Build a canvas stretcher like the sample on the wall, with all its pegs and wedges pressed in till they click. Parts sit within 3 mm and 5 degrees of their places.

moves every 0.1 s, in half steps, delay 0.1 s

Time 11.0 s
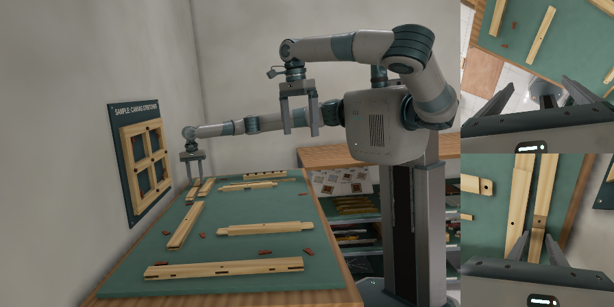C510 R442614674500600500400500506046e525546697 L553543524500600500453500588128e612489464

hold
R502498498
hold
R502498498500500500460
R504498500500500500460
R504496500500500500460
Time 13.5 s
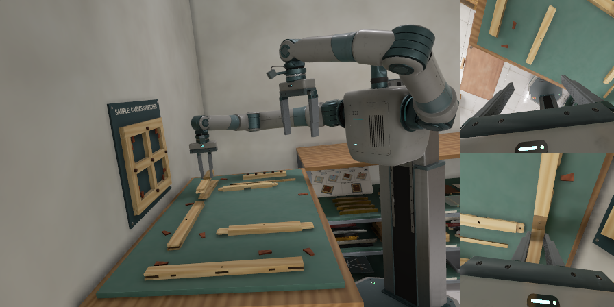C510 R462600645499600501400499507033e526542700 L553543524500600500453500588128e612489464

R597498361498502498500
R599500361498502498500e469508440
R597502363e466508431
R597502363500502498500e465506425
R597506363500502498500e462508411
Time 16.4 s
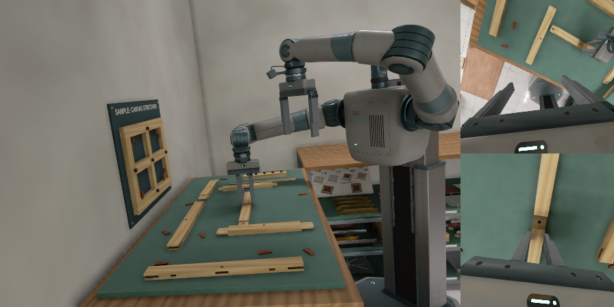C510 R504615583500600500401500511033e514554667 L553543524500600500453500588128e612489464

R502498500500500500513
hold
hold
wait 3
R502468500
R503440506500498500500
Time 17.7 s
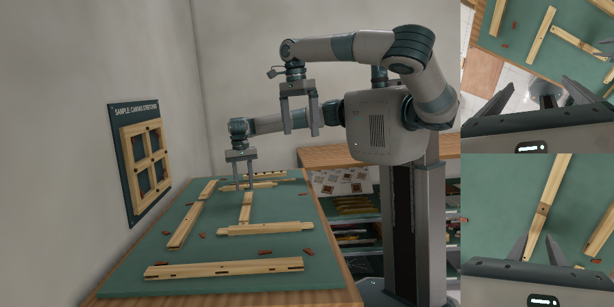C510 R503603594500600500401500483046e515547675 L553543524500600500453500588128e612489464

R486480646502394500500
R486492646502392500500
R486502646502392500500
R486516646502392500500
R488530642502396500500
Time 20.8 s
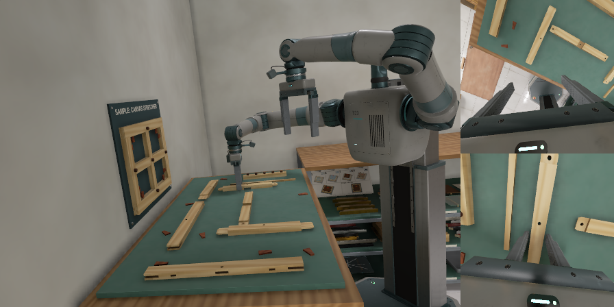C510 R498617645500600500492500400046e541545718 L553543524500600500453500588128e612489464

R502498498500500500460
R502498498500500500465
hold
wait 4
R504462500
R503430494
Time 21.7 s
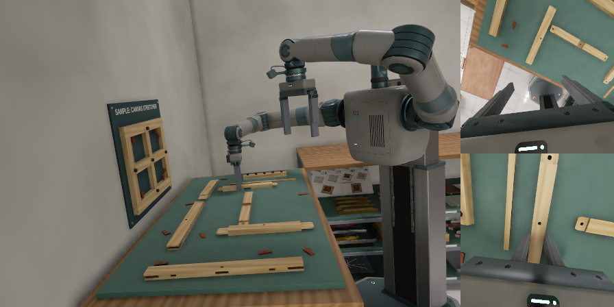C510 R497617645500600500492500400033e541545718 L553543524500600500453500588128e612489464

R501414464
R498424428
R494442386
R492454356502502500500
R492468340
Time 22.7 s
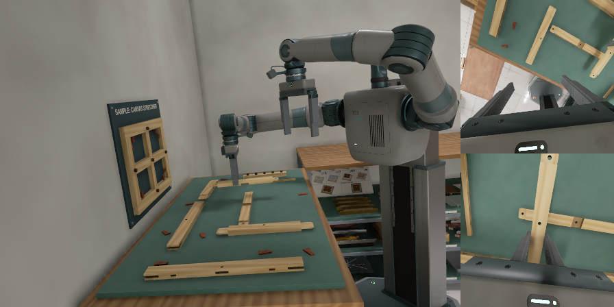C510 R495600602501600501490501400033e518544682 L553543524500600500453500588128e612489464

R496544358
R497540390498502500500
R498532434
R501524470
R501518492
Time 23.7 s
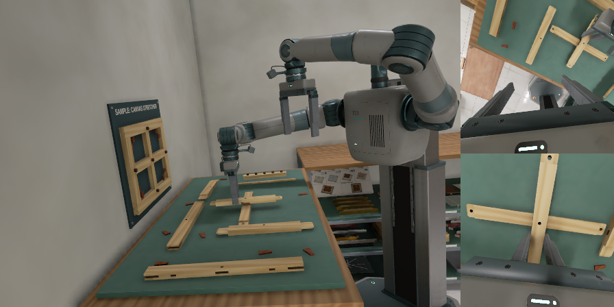C510 R493610574500600500489500401033e512551656 L553543524500600500453500588128e612489464

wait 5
R508498503510500505500e496486480
R513500507519500510500e495486468
R512504505e495488466
R510508503510500505500e498502478
R504506500
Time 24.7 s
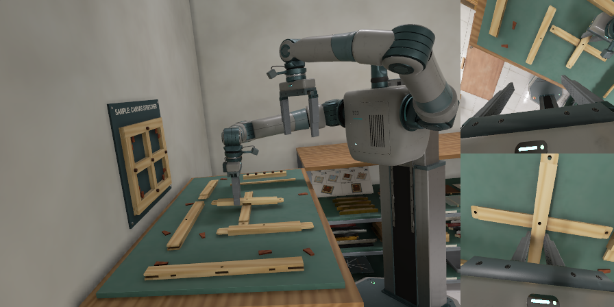C510 R494611574496600508489507401033e511549653 L553543524500600500453500588128e612489464

R502504498
R501500494
R501498492
R501502494494500503500
R502506498488500503500
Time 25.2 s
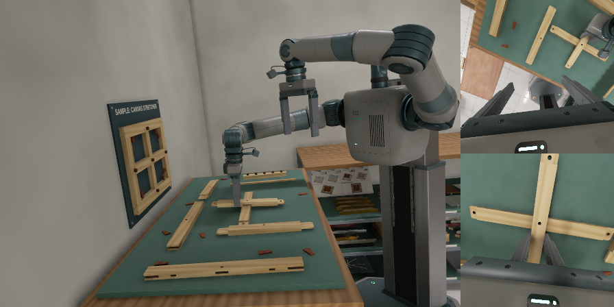C510 R494612574496600509489508401033e511550652 L553543524500600500453500588128e612489464

R502508500486500503500
R502508502488500501500
R498506502
R496502502496500500500
R492498501
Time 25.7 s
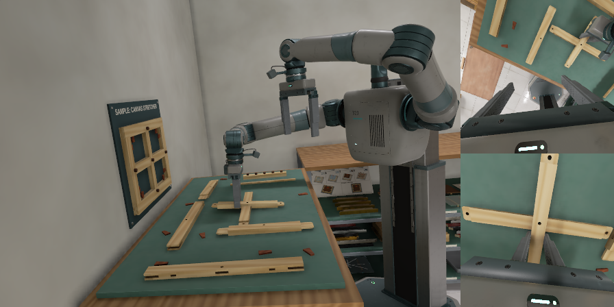C510 R494614574494600501489500401033e512552657 L553543524500600500453500588128e612489464

R492498501
R496504500500500496500
R498508500499500492500
R502512500499500490500
R502512500499500492500
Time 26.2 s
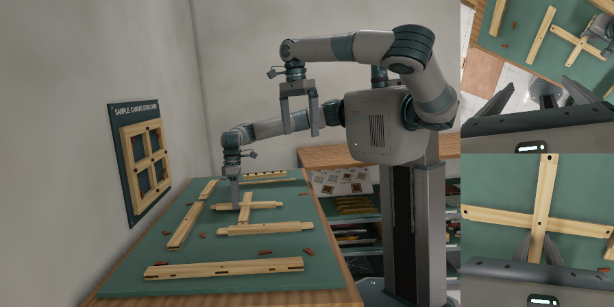C510 R493616574498600500489500401033e512553656 L553543524500600500453500588128e612489464

hold
hold
hold
R502500500500500500513
hold
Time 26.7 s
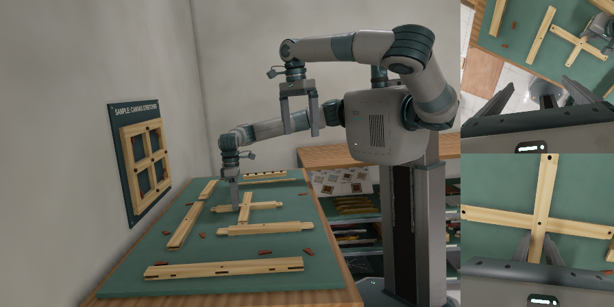C510 R493617574500600500489500401033e512553656 L553543524500600500453500588128e612489464

hold
hold
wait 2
R502460502 L507512469500490500500
R506428496500500500506 L512526433500482500500
R520414470 L517544392500470500500
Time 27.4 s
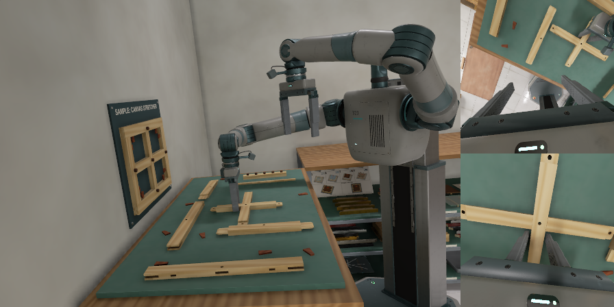C510 R492614574500600500489500401048e512551656 L554544522500600500451500587128e614491461

R539426436 L523554366500464500500
R556442401e492470404 L523562351500458500500e576552425
R568454378e496474380 L525564347500458500500e580552431
R577470365e503482367 L523564347500458500500e579552437
R580482361e510490361 L523564349500458500500e574552446
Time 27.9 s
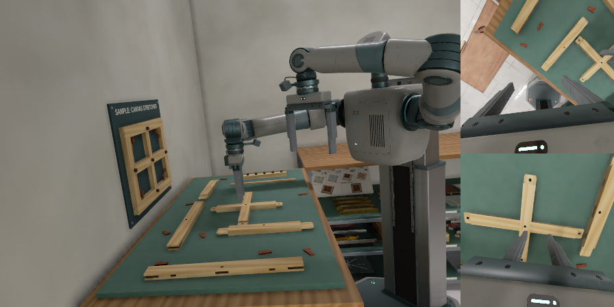C510 R500602560500600500489500401052e510546643 L557555497500600500432500573128e626499449

R580492361 L523562349498456500500
R580502361 L524560353498458500500
R578516361498498500500 L521552374498464500500
R577530365 L516540402498472500500
R566536384 L509524441
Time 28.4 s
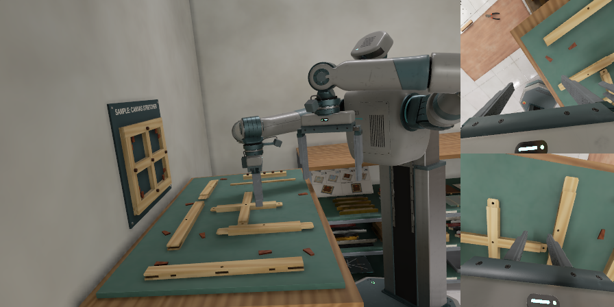C510 R518601528500600501489501401052e516546609 L562569464500600501412500548128e643511438

R553534411 L504510474498492500500
R532530449
R516524477
R506516496
R502510500
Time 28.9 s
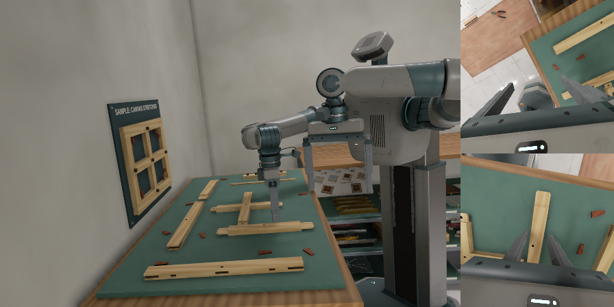C510 R526608513500600501489501401052e521549597 L562571458500600501410500543128e644512437

hold
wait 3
R500498504
hold
R499498508 L503496506
L503496508
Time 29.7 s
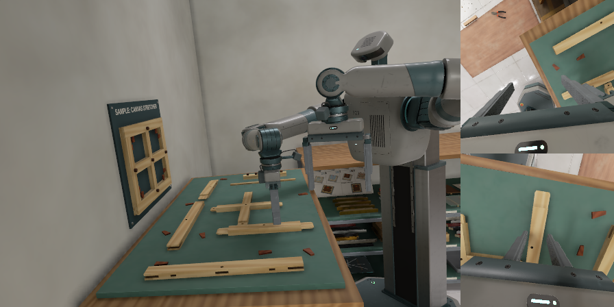C510 R526609512500600500490500401052e521550597 L562571458500600500410500543128e644512437

hold
hold
hold
R502502504
R500516504
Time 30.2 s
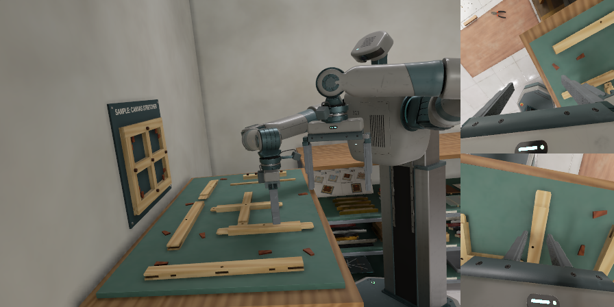C510 R526609513500600500490500401052e521550598 L563571459500600500410500543128e644512437

R501530506
R500534504e502514500
R500526504
R500514502 L500496502
hold
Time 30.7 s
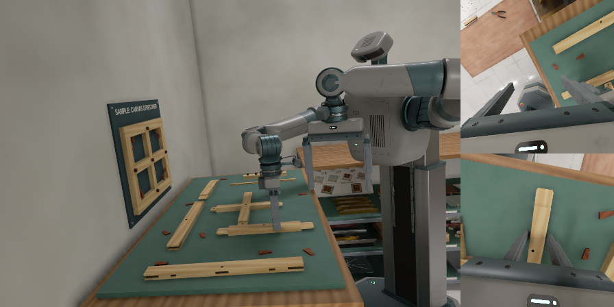C510 R525615513500600500490500401052e521552598 L562571459500600500410500543128e644512437

hold
hold
R502498502500500500460
R502498502500500500460
R502498502500500500460
R502498504500500500490
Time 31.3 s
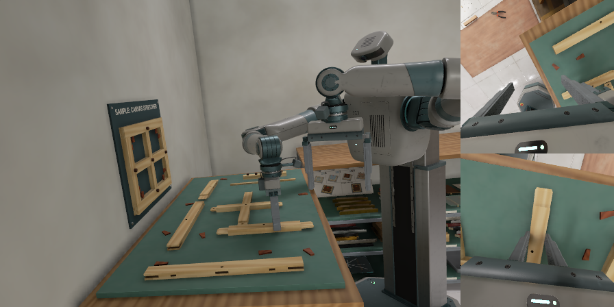C510 R525616513500600500489500401039e521552598 L562571459500600500410500543128e644512437

R502496504500500500490
R500496504500500500490
R500496502
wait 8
R502498502
hold
hold
R502468502
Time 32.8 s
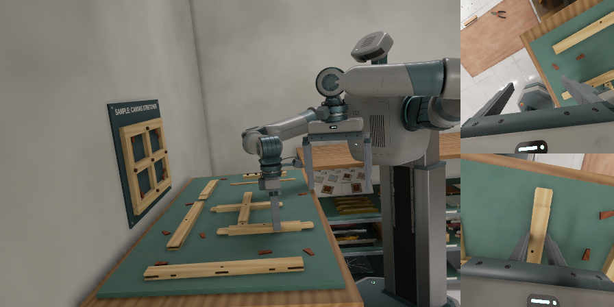C510 R526615513500600500489500401039e521552598 L562571459500600500410500543128e644512437

R501440508500504500500
R495424539500522500500
R491430577500546500500
R482446620500572500500
R479460648500590500500
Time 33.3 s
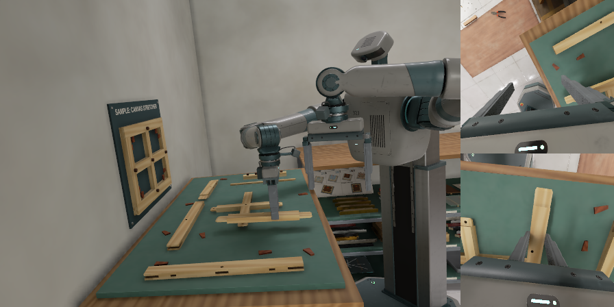C510 R525604520500600500474500403039e517547607 L563571458500600501410500543128e644512437

R476474667500602500500e461500652
R479484672502606498500e469498657
R479490674502606498500e478478664
R479492674502608498500e489476672
R477494675502608498500e500480669
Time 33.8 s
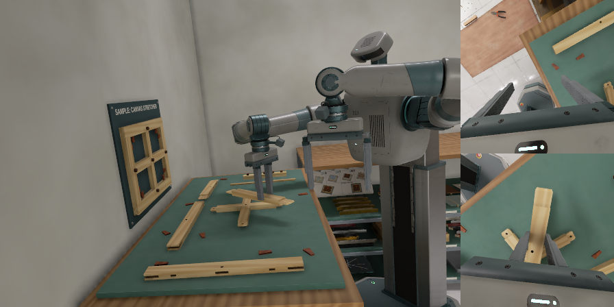C510 R520600550499600499421499439039e511546634 L562571459500600500410500543128e644512437

R477496675502608498500
R477498675502608498500
R477498675502608500500
R479498674502608500500 L502498502
R479500674502608500500
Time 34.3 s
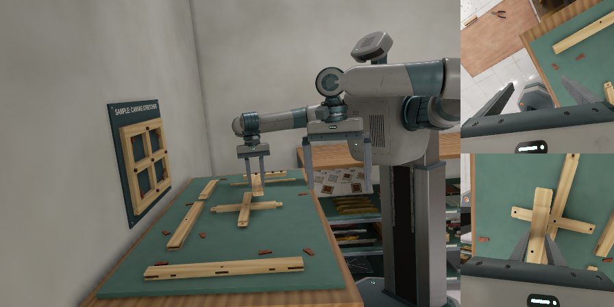C510 R515599589500600500402500519039e516544677 L562571459500600500410500543128e644512437

R479502672502608500500
R479502672500608500500e581486652
R478504670500606500500
R478506670500606500500
R478512670502606500500
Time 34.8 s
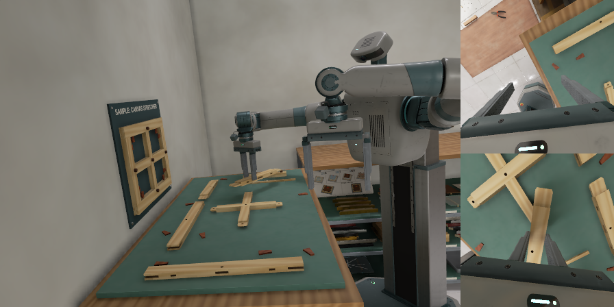C510 R510600621500600500438500578039e529542704 L562571459500600500410500543128e644512437

R478520666502604500500
R482526644502590500500
R488528613500570500500
R494528569500542500500
R497524532
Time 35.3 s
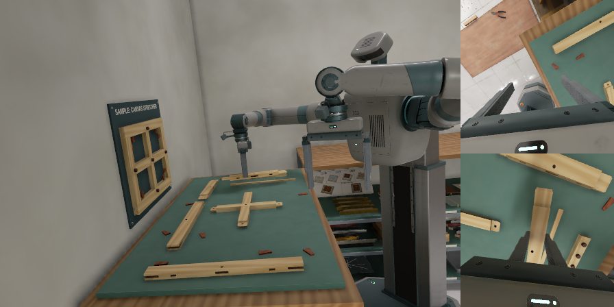C510 R506605655500600500506500600039e552541728 L562571459500600500410500543128e644512437

R501516510
R502510500
hold
R502500500500500500500
R502498500
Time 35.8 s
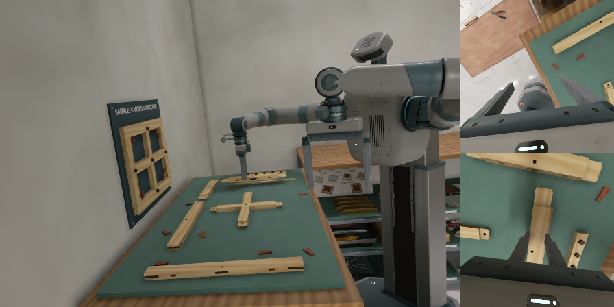C510 R506609657500600500511500599039e552541729 L562571459500600500410500543128e644512437

hold
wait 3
R504496496
hold
hold
hold
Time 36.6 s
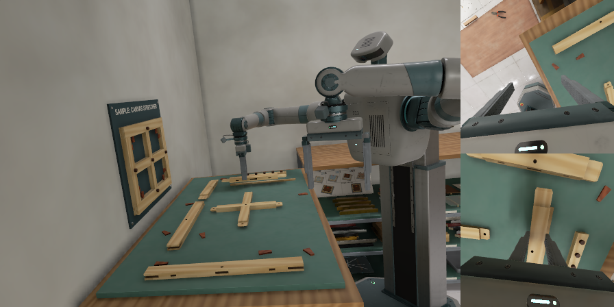C510 R506609657500600500511500599039e552541728 L562571459500600500410500543128e644512437

hold
R504518498
R504534496500502500500
R504538496
R504528500
R502514504
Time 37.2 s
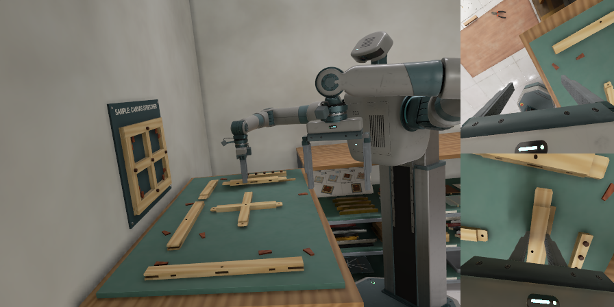C510 R506613656500600500512500599039e552542728 L562571459500600500410500543128e644512437

R505506510
hold
hold
hold
R502496500500500500513
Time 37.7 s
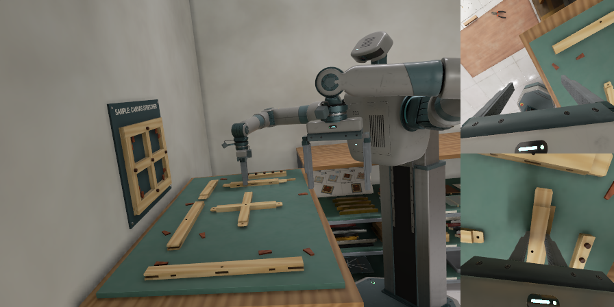C510 R506615658500600500512500599039e553542729 L562571459500600500410500543128e644512437

hold
hold
R502498500
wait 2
R502468500
R498440496500500500481
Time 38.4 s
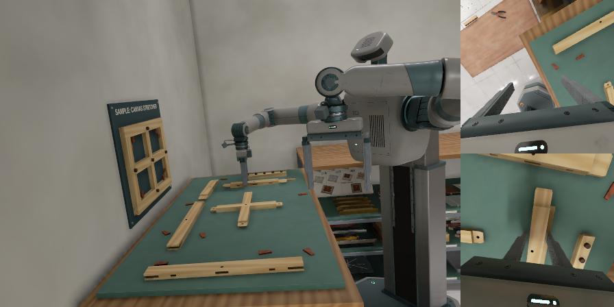C510 R506615658500600500512500599052e553542729 L562571459500600500410500543128e644512437

R474426478500496500500
R446432456500490500500
R412446431500484500500
R388458415502482500500
R375470404500480500500e394510383
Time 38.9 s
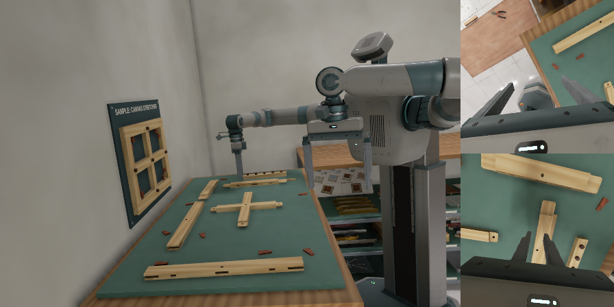C510 R498603652500600500507500600033e545542723 L562571459500600500410500543128e644512437

R373480400500478502500e399504374
R371490401500478502500e406500367
R371496401500478504500
R369500399500478504500
R369506401500478504500
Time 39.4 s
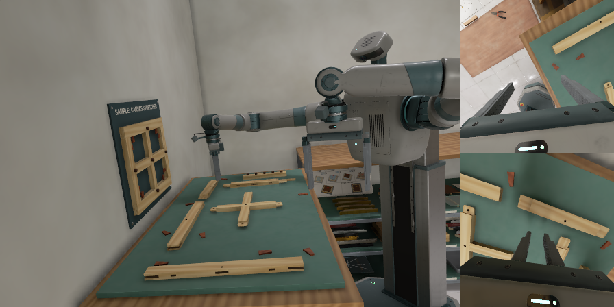C510 R469600630501600500491501600033e521543691 L562571459500600500410500543128e644512437

R371520403502480502500
R378536408502480504500
R395544421500482504500
R414542437500486504500
R444534461500490504500
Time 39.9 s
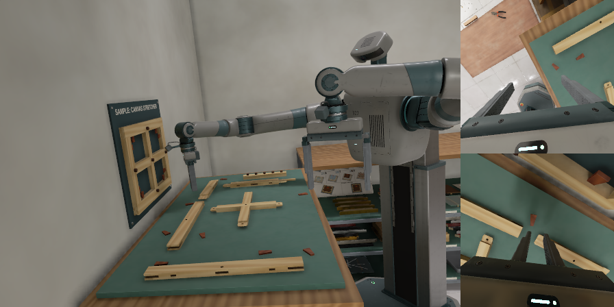C510 R445604612502600500478501597033e512544663 L562571459500600500410500543128e644512437

R470528480
R490520495
R498514502
hold
hold
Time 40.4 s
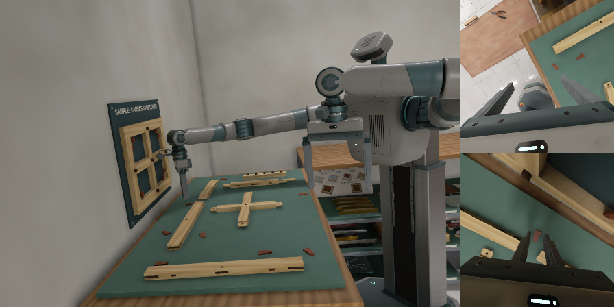C510 R438610606501600500473500596033e511546651 L562571459500600500410500543128e645512437

hold
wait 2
R502498502
R502498504
hold
hold
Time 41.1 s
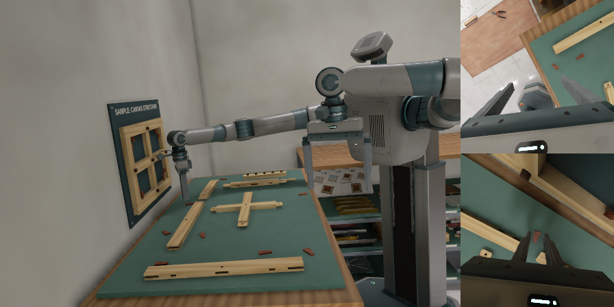C510 R437611607500600500473500596033e511546651 L562571459500600500410500543128e645512437

hold
R502520502
R502540502e499516484
R502546502
R502536500
R504520500
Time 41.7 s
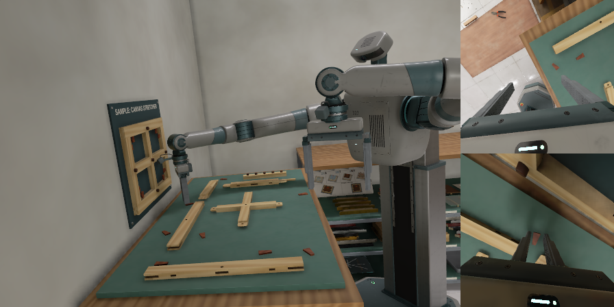C510 R437616607500600500473500596033e511549651 L562571459500600500410500543128e645512437

hold
hold
hold
R504502502500500500467
hold
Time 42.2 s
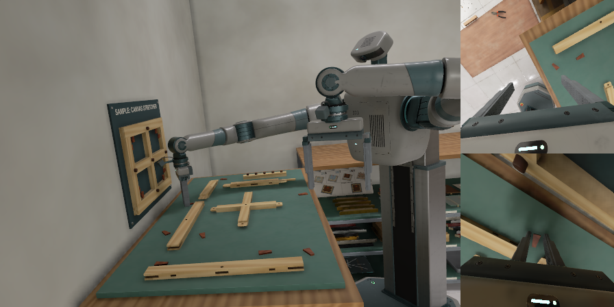C510 R437618607500600500473500596033e511549651 L562571459500600500410500543128e645512437

hold
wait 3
R502460502
R506422503500496500500
R530404520500482500500
R562420539500462500500
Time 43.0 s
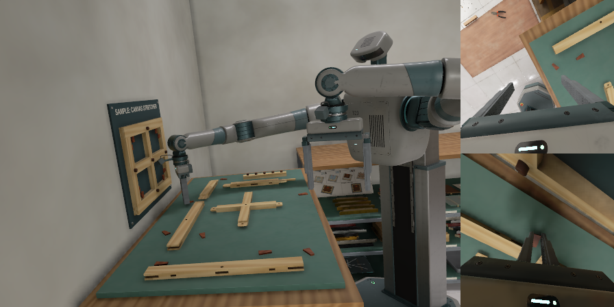C510 R437613607500600500473500596019e511547652 L562571459500600500410500543128e645512437

R593440560500442500500e521484629
R615454574500428498500e532486644
R628468583500420498500
R636482587500416496500
R638500589500414496500
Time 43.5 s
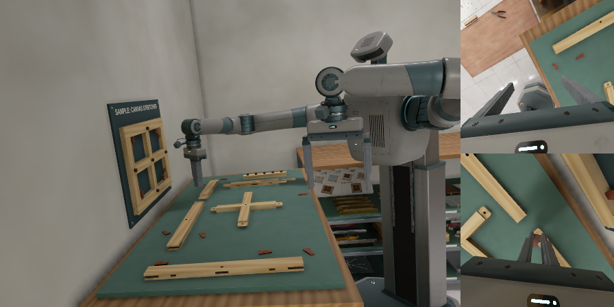C510 R455600618498600500438499579019e516543678 L562571459500600500410500543128e645512437

R638516589502412496500
R638534589502412498500
R636548587502412498500
R621548576500424496500
R597542560500438496500
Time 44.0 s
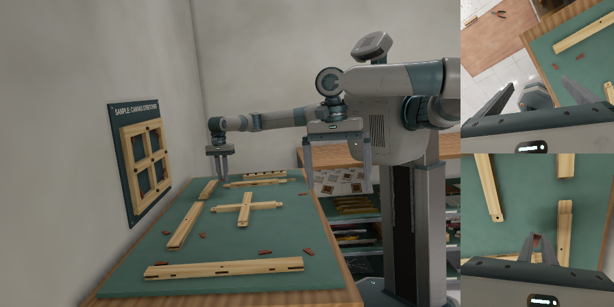C510 R485605638498600501402498522019e534545711 L562571459500600500410500543128e644512437

R564532539500460498500
R532528519
R513520507e502498502
hold
R502504500
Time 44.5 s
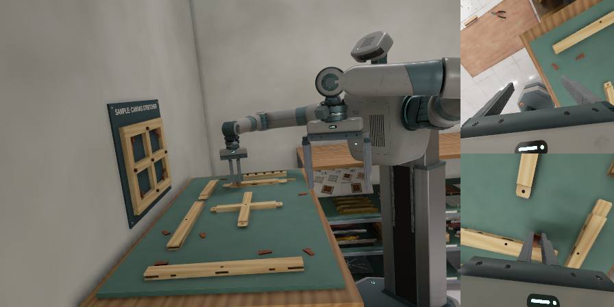C510 R495612644500600500400500500019e540545717 L562571459500600500410500543128e644512437

hold
hold
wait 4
R502498498
hold
hold
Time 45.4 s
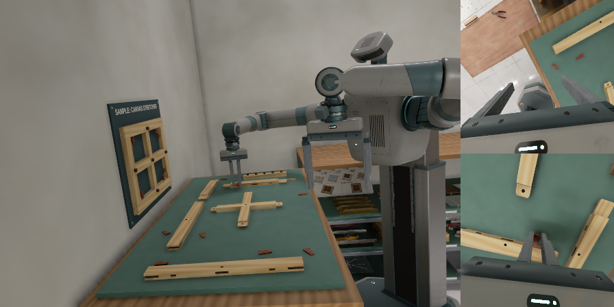C510 R495612644500600500400500500019e540544717 L562571459500600500410500543128e644512437

hold
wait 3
R502512502500502500500
R502524502500504500500
R504524506
R505514508
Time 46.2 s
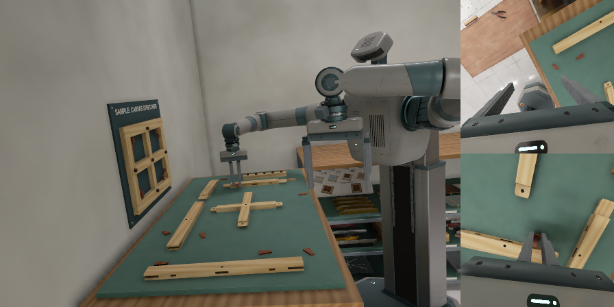C510 R495615644500600500400500501019e540545717 L562571459500600500410500543128e644512437

R503504510
R503500512500500500500
R503498514
R503498516
hold
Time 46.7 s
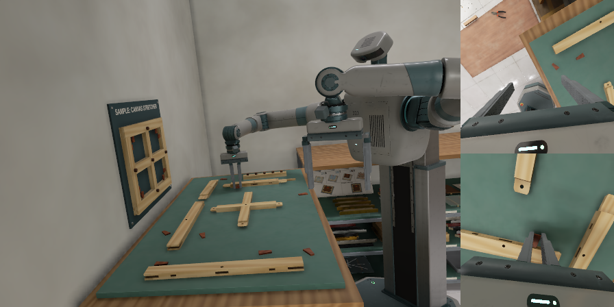C510 R495616646500600500400500501019e541545718 L562571459500600500410500543128e644512437

hold
hold
hold
R503498510
R506500520
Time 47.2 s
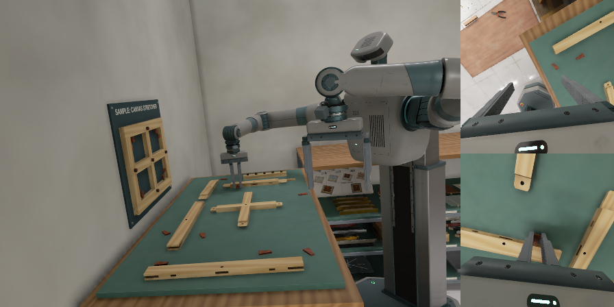C510 R495616648500600500400500501019e542545719 L562571459500600500410500543128e644512437

R506500526
R506502526
R506502526
hold
hold
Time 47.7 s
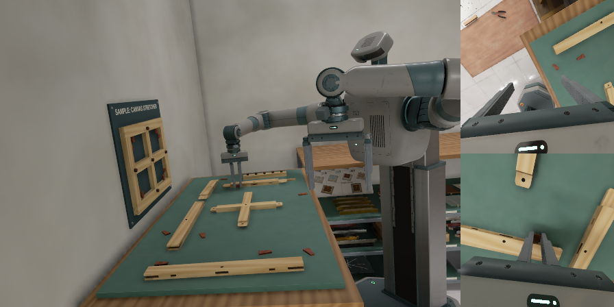C510 R495616649499600498400499501019e544544721 L563571458500600501410500543128e645512437

hold
R503500508
R502498498
R502498496
R502496498504500498514
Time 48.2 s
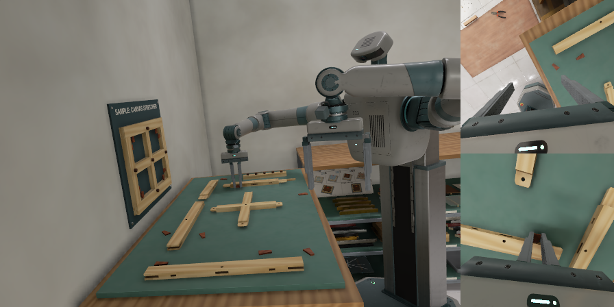C510 R495616650499600499400499501019e544545721 L562571459500600500410500543128e644512437

hold
hold
hold
hold
hold
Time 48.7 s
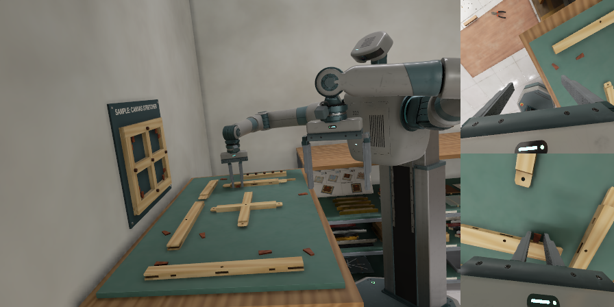C510 R496616650500600500400500501033e543545720 L562571459500600500410500543128e644512437

hold
hold
R504464500 L485528511500486502460
R504432496 L466560521500470502460e460516507
R502406478500496502500 L445598535500454500460e439528513
R503400460500490500500 L431620540500444500460e417538521
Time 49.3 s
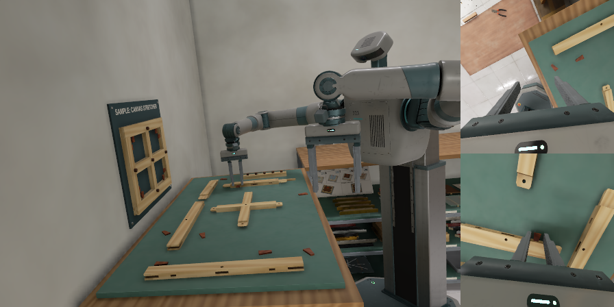C510 R496612649500600500400500501033e543544720 L560574460500600500407500537088e642513438

R503400444500486500500 L424634545500438500460
R505404441500486500500 L424636547498436502460
R506430457500490500500 L435618542498444502500
R506460477 L451592532498456502500
L470562521500474502472
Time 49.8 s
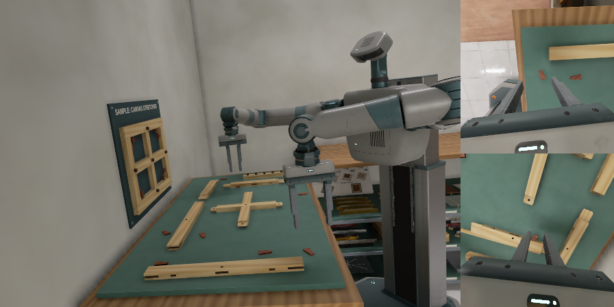C510 R496593639500600500400500493033e536540713 L545601469501600500400501496061e625523443

L487538511
L496522502500496502500
L500512500
hold
hold
